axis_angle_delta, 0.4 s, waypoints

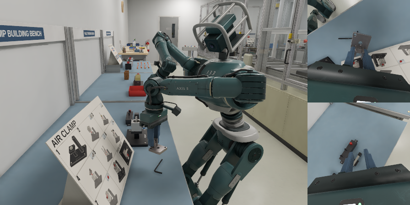R 348 -240 204, 35 -61 -71, -87 -50 0, 30. L 466 287 134, 2 1 -100, 78 63 2, 23. Base. Camera 661 1001 517, -25 -92 -30, -97 26 0

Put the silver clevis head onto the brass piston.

right position: 0.0 0.0 0.0
left position: 0.6 -16.4 4.2; rotation: 0.00 0.01 -1.00 27.9; gripper: 0.0
base: 0.0 0.0 0.0
